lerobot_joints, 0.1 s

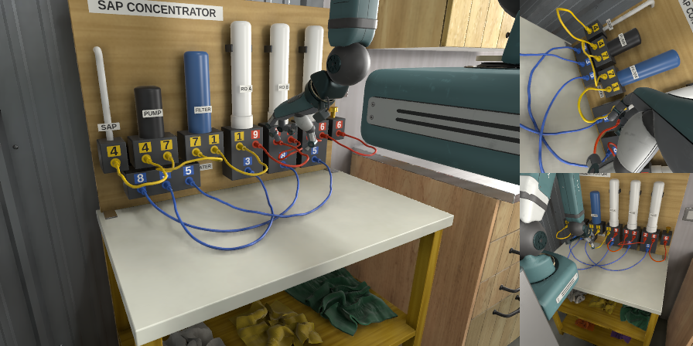R joints -3 37 142 -48 -28, 494 24 216, 29 -27 -92, 89 44 15, 39, tips 15 10 115, 15 85 116, 7 44 74. Torso joints 877. Camera -136 478 404, 82 -48 -32, -51 -86 1
{"j1.pos": -3.5, "j2.pos": 36.9, "j3.pos": 141.7, "j4.pos": -48.5, "j5.pos": -28.5, "grip.pos": 41, "thumb_x.pos": 14.6, "thumb_y.pos": 9.8, "thumb_z.pos": 115.4, "index_x.pos": 14.8, "index_y.pos": 84.6, "index_z.pos": 116.3, "middle_x.pos": 6.6, "middle_y.pos": 43.8, "middle_z.pos": 73.7, "t1.pos": 876.8}

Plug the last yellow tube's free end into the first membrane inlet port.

{"done": true}
